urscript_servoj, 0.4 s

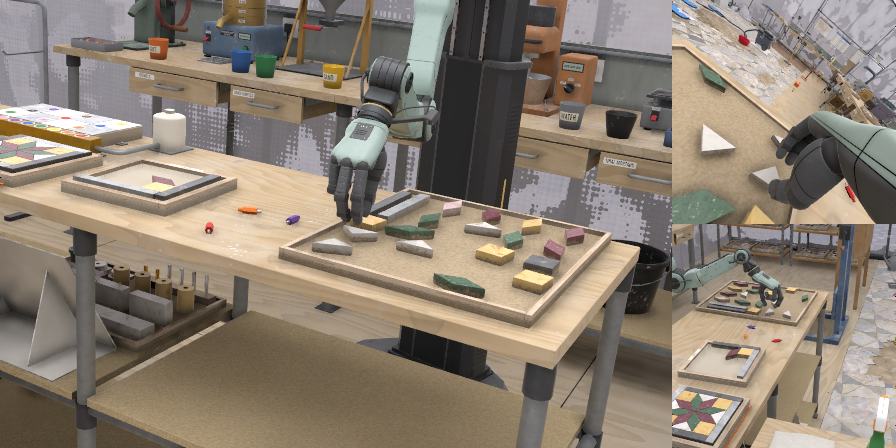R joints -28 24 95 -8 -81 11, 655 297 68, 3 1 -100, 96 27 3, 34, tips 20 29 149, 30 82 150, 8 83 150, -14 49 80. Torso joints 664. Base. Camera 1836 1289 535, -71 -63 -31, -68 73 8
servoj([-0.4916, 0.4141, 1.6606, -0.1375, -1.4101, 0.1883])
rq_move(180)
set_thumb([0.020, 0.029, 0.149])
set_index([0.030, 0.082, 0.150])
set_middle([0.008, 0.083, 0.150])
set_ring([-0.014, 0.049, 0.080])
set_torso([0.664])
set_base([0.000, 0.000, 0.0000])

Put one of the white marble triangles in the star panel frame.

servoj([-0.4881, 0.3871, 1.6193, -0.1308, -1.3398, 0.1987])
rq_move(179)
set_index([0.031, 0.083, 0.150])
set_ring([-0.013, 0.049, 0.079])
set_base([0.000, 0.000, -0.0006])
